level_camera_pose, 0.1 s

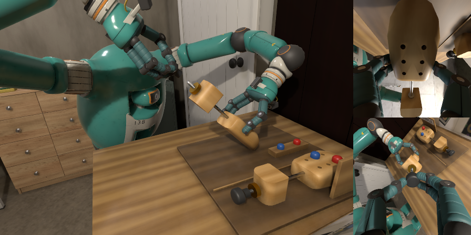R -23 49 444, 65 72 25, -24 50 -83, 18, tips 0 -18 144, 12 16 146, -12 18 146. L 149 231 511, -69 67 -26, 34 -1 -94, 75, tips 0 47 145, 12 -47 146, -12 -43 146. Base. Camera 1160, -3 37 93, 100 8 0
R494512361565572525476550417018t500500500i500500500m500500500 L537558378431567474534499406075t500500500i500500500m500500500 B500500500

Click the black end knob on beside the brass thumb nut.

R495513361565572525499533406003t500528485i500479490m500475489 L538558378431567474534498406060t500455489i500534493m500535490
